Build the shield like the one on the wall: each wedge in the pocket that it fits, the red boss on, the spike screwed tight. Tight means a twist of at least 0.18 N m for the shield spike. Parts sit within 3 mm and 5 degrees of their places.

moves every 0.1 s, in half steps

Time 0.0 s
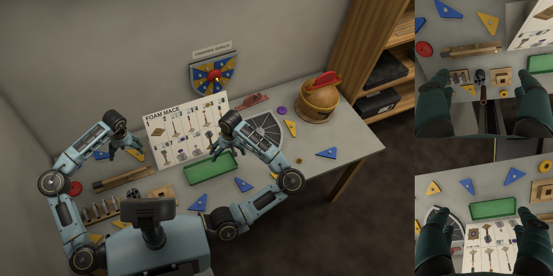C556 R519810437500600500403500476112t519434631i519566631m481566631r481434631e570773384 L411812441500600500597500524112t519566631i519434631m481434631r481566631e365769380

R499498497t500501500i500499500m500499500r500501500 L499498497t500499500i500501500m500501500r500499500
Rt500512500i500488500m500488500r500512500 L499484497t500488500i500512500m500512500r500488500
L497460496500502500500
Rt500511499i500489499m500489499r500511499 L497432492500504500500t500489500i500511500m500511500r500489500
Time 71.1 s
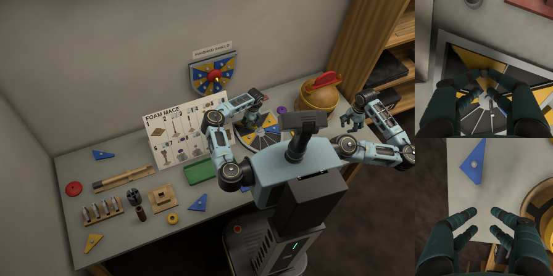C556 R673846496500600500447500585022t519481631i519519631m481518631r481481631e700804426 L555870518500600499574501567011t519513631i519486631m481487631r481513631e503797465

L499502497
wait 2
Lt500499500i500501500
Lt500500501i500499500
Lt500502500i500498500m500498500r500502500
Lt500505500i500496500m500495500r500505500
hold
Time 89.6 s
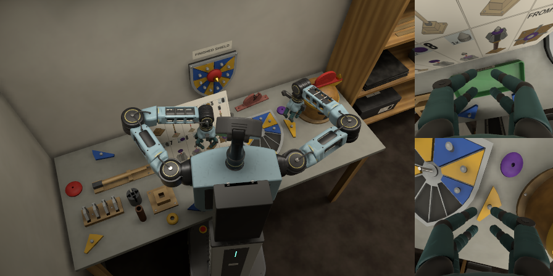C556 R606851517500600500573500568021t519481631i519519631m481519631r481481631e640785448 L497845472500600499599500513022t519519631i519481631m481481631r481519631e422782458

R535548479500598500500e511514483
R522548486500574500500e504506491
R511546492501550498500e500502500
R504538495501530498500e497504505
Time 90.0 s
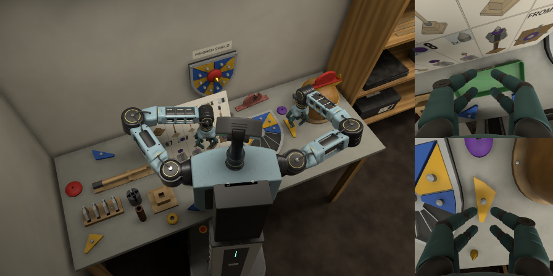C556 R612859514499600500597501522021t519481631i519519631m481519631r481481631e642787445 L497845472500600499599500513022t519519631i519481631m481481631r481519631e422782458

R499528497
R499518497
hold
hold
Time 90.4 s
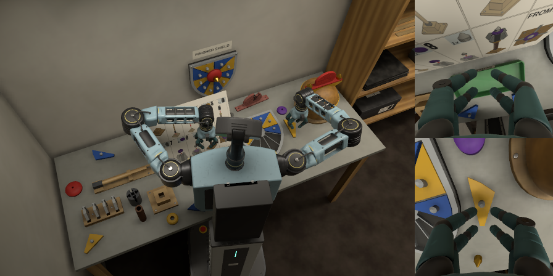C556 R613864514500600500599500513021t519481631i519519631m481519631r481481631e642787446 L497845472500600499599500513022t519519631i519481631m481481631r481519631e422782457

hold
hold
hold
hold
R496496498
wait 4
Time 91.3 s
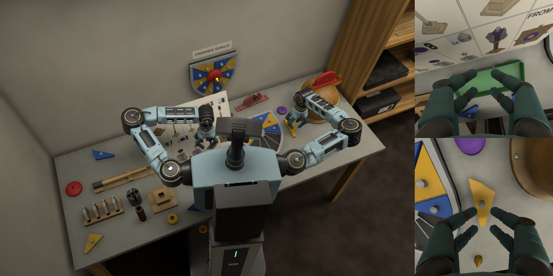C556 R613863514500600500599500513021t519481631i519519631m481519631r481481631e642787446 L497845472500600499599500513022t519519631i519481631m481481631r481519631e422782457

R495514497
R491528496
R491542496500502500500e497520512
R493544496e495516511
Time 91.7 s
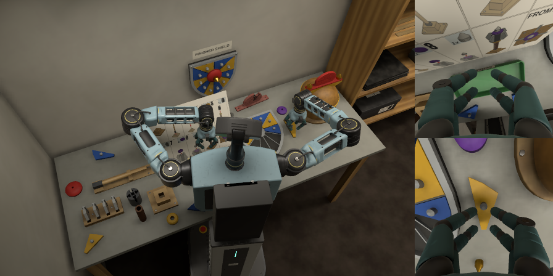C556 R612868514500600500599500513021t519481631i519519631m481519631r481481631e641788447 L496845472500600500599500513022t519519631i519481631m481481631r481519631e422782457

R497538496e497518510
R497528496e496510509
hold
hold
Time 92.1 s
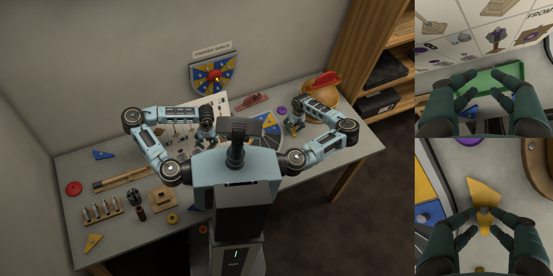C556 R611873513500600500599500512021t519481631i519519631m481519631r481481631e641790448 L497845472500600500599500513022t519519631i519481631m481481631r481519631e422782458

hold
Rt500504500i500496500m500495500r500505500
hold
Rt500504500i500496500r500505500
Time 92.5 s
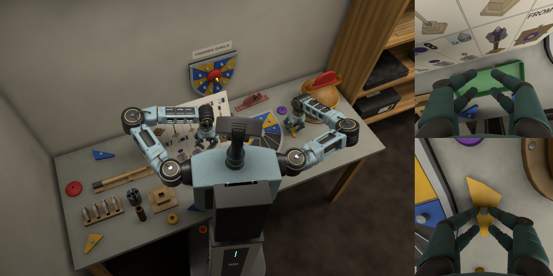C556 R611873513500600500599500512016t519484631i519516631m481516631r481484631e641790448 L497845472500600499599500513022t519519631i519481631m481481631r481519631e422782458

Rt500501500m500497499r500502499
Rt500501500i500498500r500502499
Rm500498499
hold
Rr500501500
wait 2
R498472499i500498499m500499500
R497442496500496500500
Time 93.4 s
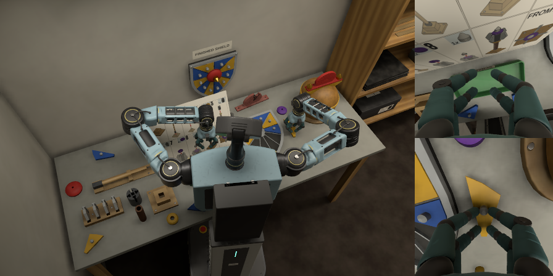C556 R611871514500600500599500512013t519485631i519514631m481512630r481488630e641790448 L497845473500600499599500513022t519519631i519481631m481481631r481519631e422782458

R488406492500474500500
R478386485500446500500t500502499
R465390481500410500500i500499500
R456406476500380500500
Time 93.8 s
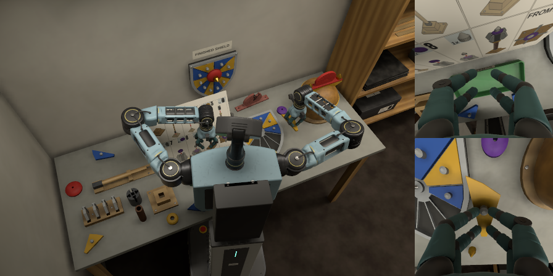C556 R609857512500600501594500534012t519486631i519514631m481511630r481488630e643788444 L497845472500600499599500513022t519519631i519481631m481481631r481519631e422782458

R448428470498360499500t500501500e499482497
R440446464498352499500i500498499e496482503
R433460460498348499500
R427472458498348499500
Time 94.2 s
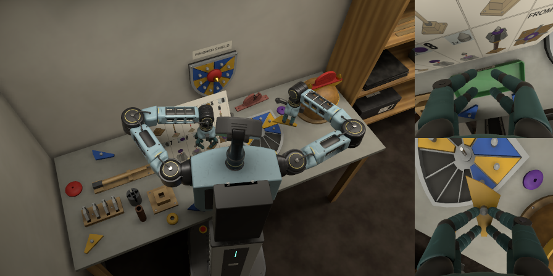C556 R599846506500600500534500594012t519486631i519514631m481511630r481488630e643786443 L496845472500600499599500513022t519519631i519481631m481481631r481519631e422782458

R425482457500348500500
R425492457500348500500
R424498456500348500500e488490521
R424504456497348501500e485488526
